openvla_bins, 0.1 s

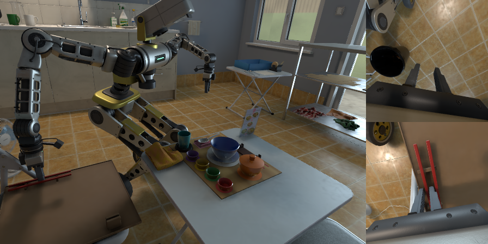R -534 209 831, -4 91 42, 50 38 -78, 14. L 162 -213 1483, -4 91 41, 36 -37 86, 36. Base. Camera 1012, 4 -91 -41

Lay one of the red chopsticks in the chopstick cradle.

128 128 128 128 128 128 0 128 128 128 128 128 128 83 128 128 128
